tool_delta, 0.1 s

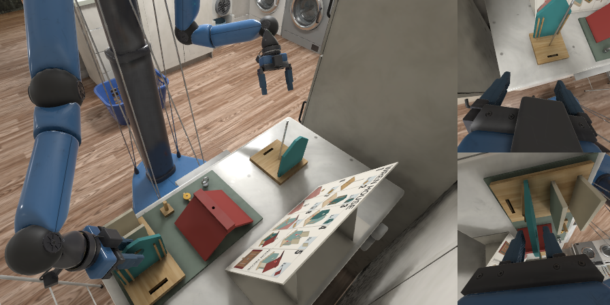R -213 614 251, 38 87 33, -66 0 75, 38. L 191 584 859, 19 76 -62, -96 0 -30, 94. Base. Camera 1605, 1 74 68, 100 -2 0

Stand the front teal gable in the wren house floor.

R499500501500500500462 L500500500 B500500500
